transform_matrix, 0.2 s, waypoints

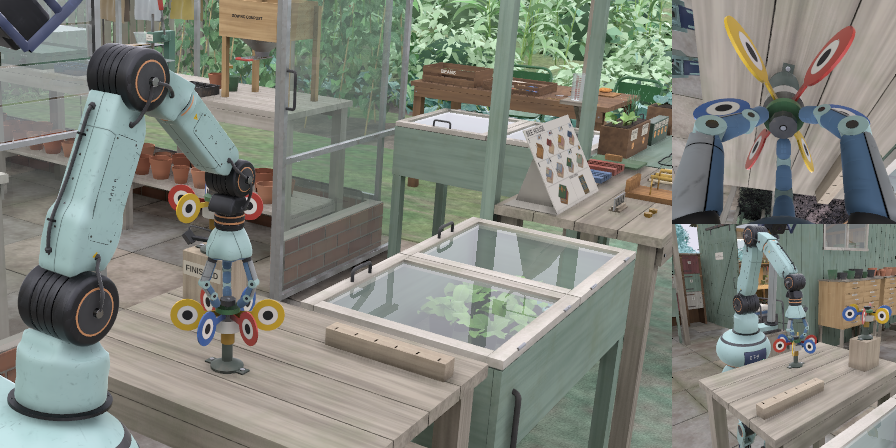R 380 47 150, 0 0 -100, 98 -19 0, 40, tips 0 -28 146, 24 14 146, -25 14 147. Base. Camera -871 -1206 852, 75 59 -29, 63 -78 5
matrix: 0.192 0.981 0.000 0.380 0.981 -0.192 0.002 0.047 0.002 -0.001 -1.000 0.150; gripper: 0.040; thumb: 0.000 -0.028 0.146; index: 0.024 0.014 0.146; middle: -0.025 0.014 0.147
base: 0.000 0.000 0.000

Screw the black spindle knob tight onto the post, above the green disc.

matrix: -0.282 0.959 -0.001 0.380 0.959 0.282 0.001 0.047 0.001 -0.001 -1.000 0.150; gripper: 0.031; thumb: 0.000 -0.024 0.146; index: 0.020 0.012 0.146; middle: -0.020 0.012 0.147
